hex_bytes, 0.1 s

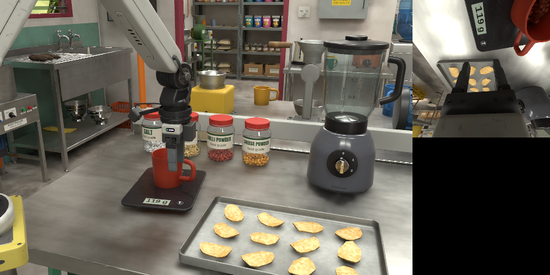R -65 320 774, 0 100 0, 23 0 97, 43. Camera 1307, 0 32 95, 100 0 0

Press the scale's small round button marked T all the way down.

83379C750800800800000
